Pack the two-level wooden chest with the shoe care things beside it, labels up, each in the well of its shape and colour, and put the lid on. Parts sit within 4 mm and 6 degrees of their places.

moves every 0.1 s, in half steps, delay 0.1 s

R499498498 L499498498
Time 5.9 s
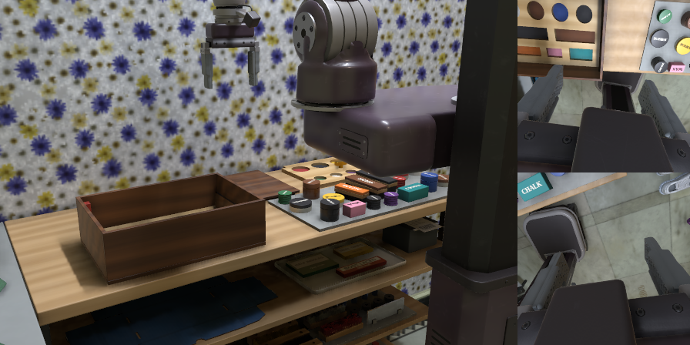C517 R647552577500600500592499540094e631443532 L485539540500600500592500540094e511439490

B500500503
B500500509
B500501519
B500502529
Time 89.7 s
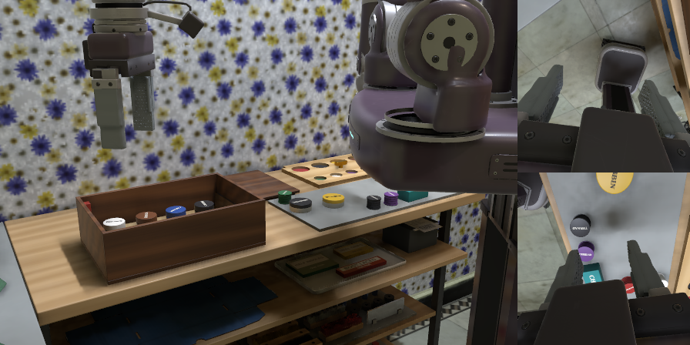C517 R575588572498600500445499583056e576465554 L459539417500600500514500599094e514439413

R617530523
R606546519
R580552513
R547550506
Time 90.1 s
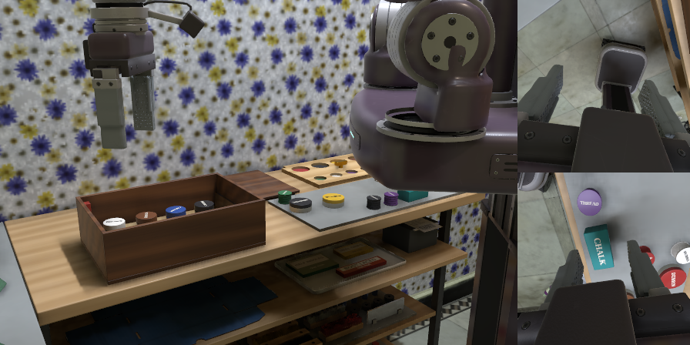C517 R600598577499600499444500583056e591475558 L459539417500600500514500599094e514439413

R521536500
R506516499
hold
hold
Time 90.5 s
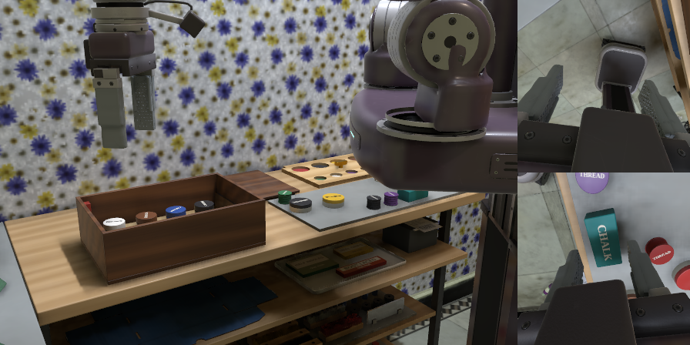C517 R602603578500600500444500583056e594479559 L459539417500600500514500599094e514439413

hold
R502520499
R502538499
R500542500
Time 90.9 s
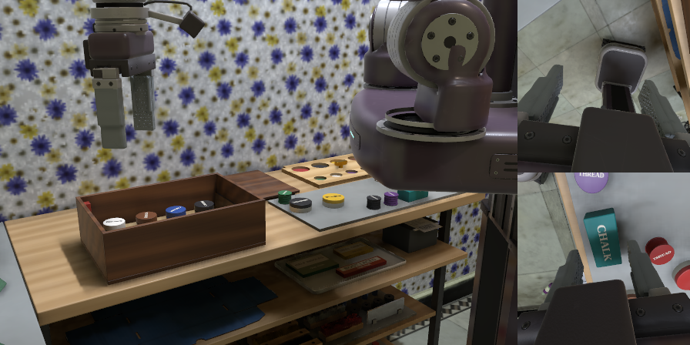C517 R602606578500600500444500583056e594483561 L459539417500600500514500599094e514439413

R500536500
R501524497
R501512497
hold
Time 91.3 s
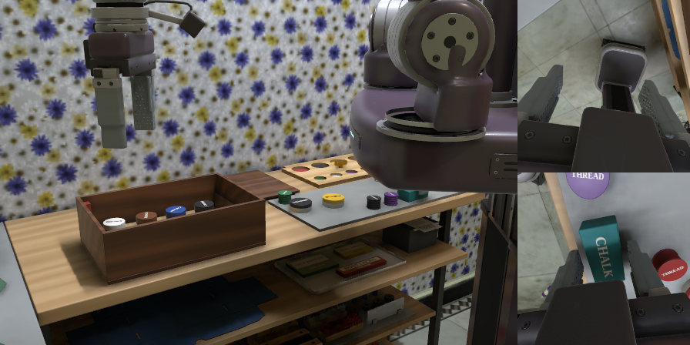C517 R602613578500600500444500583056e595489562 L459539417500600500514500599094e514439413

hold
R500498500500498500469
hold
hold
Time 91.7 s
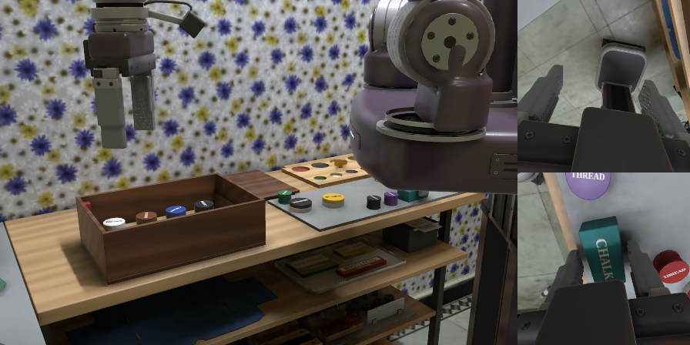C517 R602614578500600500443500582039e595489562 L459539417500600500514500599094e514439413

hold
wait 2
R499476498
R492454498
R464436492
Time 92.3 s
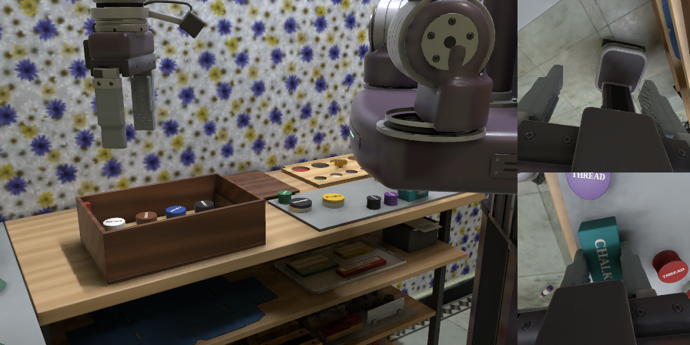C517 R602610578500600500443500582039e594484561 L459539417500600500514500599094e514439413

R432430489500502500500
R405438484
R387450477
R378460473
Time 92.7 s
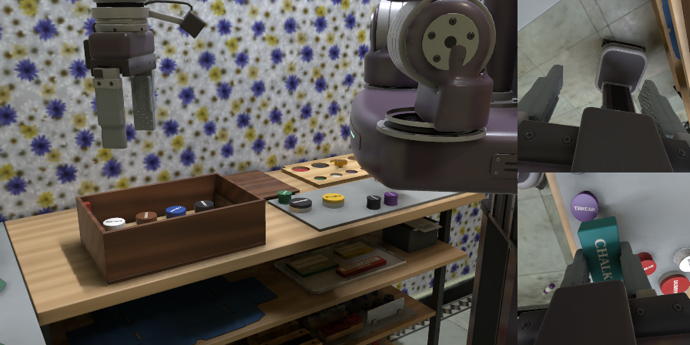C517 R586597576501600501444500583039e579471558 L459539417500600500514500599094e514439413

R378468469499502503500
R377474462
R379476457498502501500e406478469
R380476451498502501500e406480458
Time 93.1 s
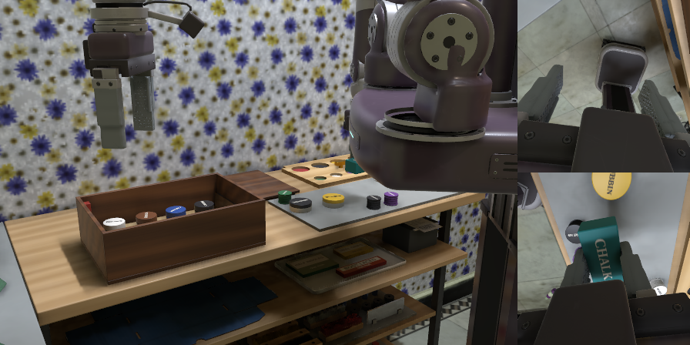C517 R559590569500600501445499584039e558464553 L459539417500600500514500599094e514439413

R380478447501502502500e413482449
R383480441499502503500e417484445
R386478437499502503500e426484440
R389478431499502503500
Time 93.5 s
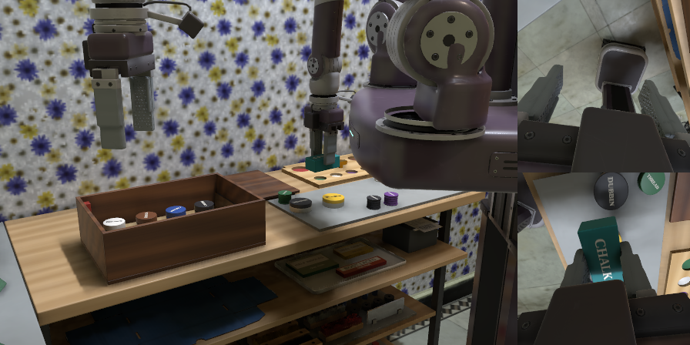C517 R533586557501600501447499584039e539460541 L459539417500600500514500599094e514439413

R392478427499502503500
R396480422
R398482417497502504500
R400488413
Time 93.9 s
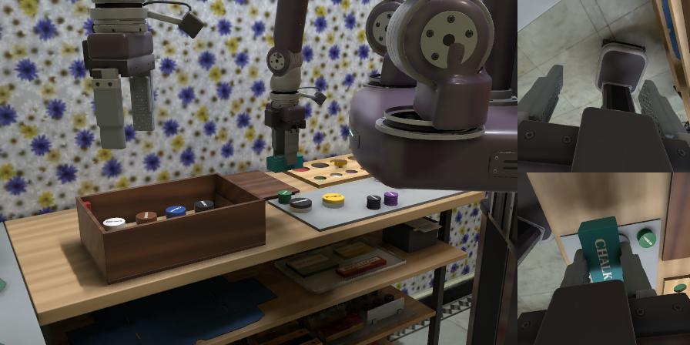C517 R507581539500600502448498585039e527458526 L459539417500600500514500599094e514439413

R403496409496502502500
R409512408496502502500
R416532409
R433558423497502504500
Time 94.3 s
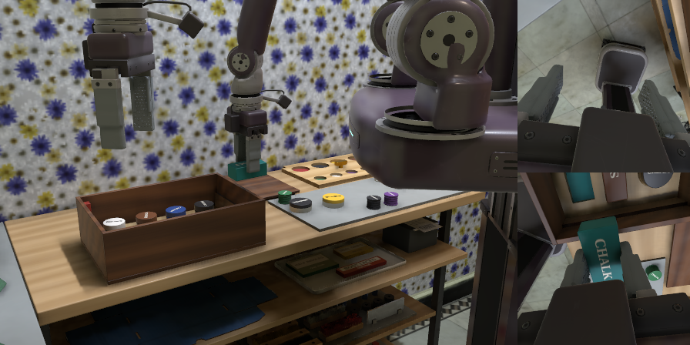C517 R487584519500600502449499586039e515464513 L459539417500600500514500599094e514439413

R451576440
R474572464
R490556485
R498530496
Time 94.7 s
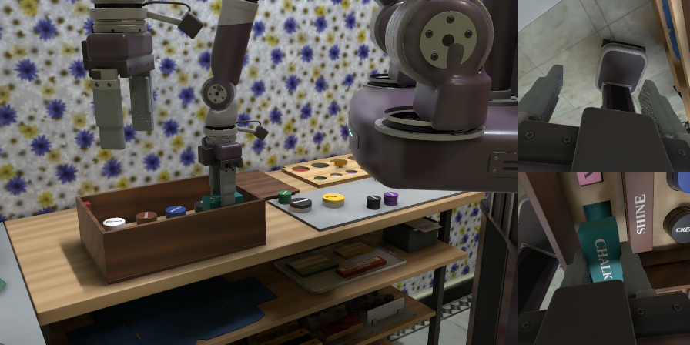C517 R480598511499600501450499586039e506477508 L458539417500600500514500599094e514438413

R502508499
R502500499500500500500
hold
R502500499
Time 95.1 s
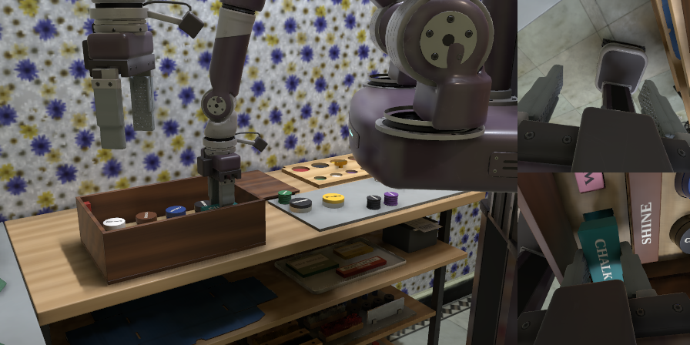C517 R480601511499600500450499586039e505478508 L459539417500600500514500599094e514439413

R504510500
R504524500
R504534500
R504538500
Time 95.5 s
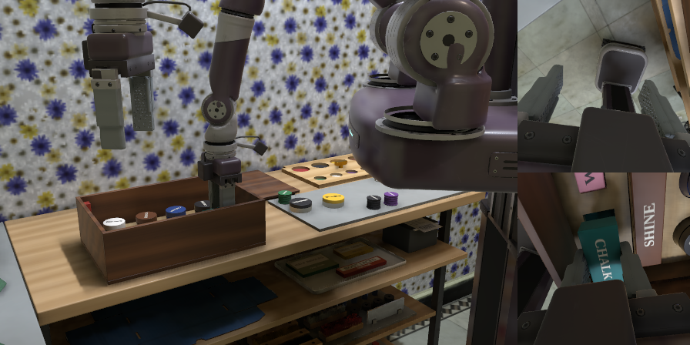C517 R480606511499600500450499586039e504483508 L459539417500600500514500599094e514439413

R503534501
R503526501
R502518499
R500510500
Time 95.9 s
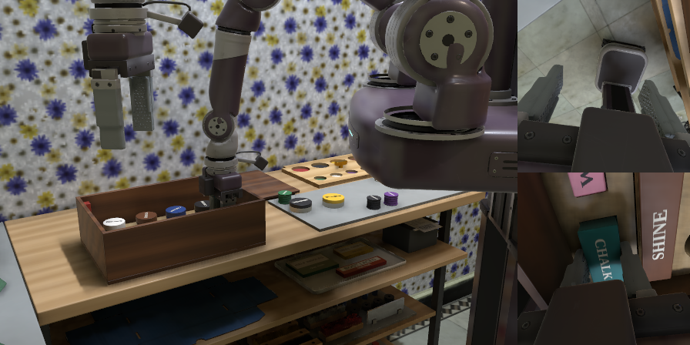C517 R480612511499600500450499586039e502489508 L458539417500600500514500599094e514439413

R502504499
hold
hold
R503502501500500500510
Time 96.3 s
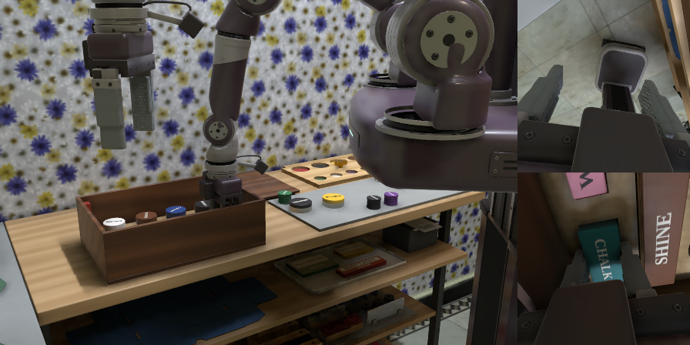C517 R480613511498600500450499586039e502489508 L459539417500600500514500599094e514439413

R503502501500500500508
hold
hold
R502484499
